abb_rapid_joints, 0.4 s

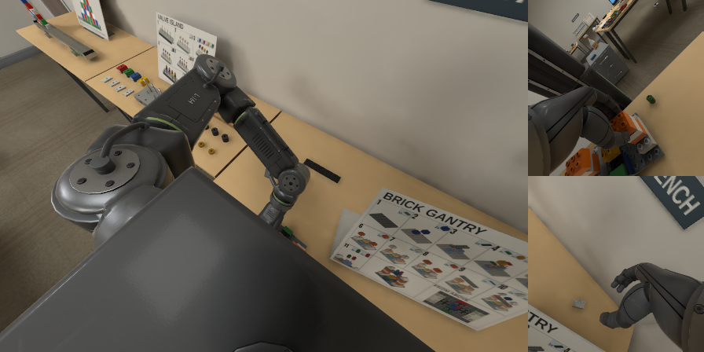R joints 101 75 -89 114 79 -68 32, 511 -311 1126, 0 0 -100, 98 18 0, 44, tips 13 11 104, 20 67 105, 6 67 105, -8 34 55, -18 33 50. L joints 79 35 -120 127 100 -68 -100, 212 116 866, -1 -2 -100, 100 -7 -1, 26, tips 13 -18 104, 20 -57 105, 5 -57 105, -8 -34 48, -18 -34 43. Torso joints 770. Base. Camera 105 38 1421, 38 29 -88, 61 -79 0
T_ROB_R: MoveAbsJ [101.1,74.8,-88.8,113.7,78.8,-67.6,31.5], vmax, fine, tool0;
T_ROB_R: g_MoveTo 43.8;
T_ROB_R: Set_thumb [12.7,10.9,104.4];
T_ROB_R: Set_index [20.2,67.4,105.5];
T_ROB_R: Set_middle [5.6,67.3,104.9];
T_ROB_R: Set_ring [-8.0,34.3,55.1];
T_ROB_R: Set_little [-18.2,32.9,50.0];
T_ROB_L: MoveAbsJ [79.3,35.3,-119.9,126.8,99.8,-67.8,-100.2], vmax, fine, tool0;
T_ROB_L: g_MoveTo 26.2;
T_ROB_L: Set_thumb [13.0,-18.1,104.5];
T_ROB_L: Set_index [20.1,-57.1,104.8];
T_ROB_L: Set_middle [5.5,-56.8,105.0];
T_ROB_L: Set_ring [-8.2,-34.5,47.7];
T_ROB_L: Set_little [-18.3,-34.5,43.4];
Set_torso [769.6];
Set_base [0.0,0.0,0.0];

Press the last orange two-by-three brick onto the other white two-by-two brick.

T_ROB_R: MoveAbsJ [101.1,74.6,-88.9,113.5,78.8,-67.6,31.5], vmax, fine, tool0;
T_ROB_R: g_MoveTo 43.9;
T_ROB_R: Set_thumb [12.8,11.0,104.4];
T_ROB_R: Set_index [20.1,67.5,105.5];
T_ROB_R: Set_ring [-8.0,34.3,55.2];
T_ROB_R: Set_little [-17.8,32.9,49.5];
T_ROB_L: MoveAbsJ [78.1,34.9,-120.4,125.1,99.1,-67.5,-101.2], vmax, fine, tool0;
T_ROB_L: g_MoveTo 11.2;
T_ROB_L: Set_thumb [14.6,-39.4,98.4];
T_ROB_L: Set_index [18.9,-48.2,102.3];
T_ROB_L: Set_middle [4.4,-46.0,101.2];
T_ROB_L: Set_ring [-8.3,-34.1,48.3];
T_ROB_L: Set_little [-18.0,-34.5,43.4];
Set_base [-0.1,0.0,0.0];
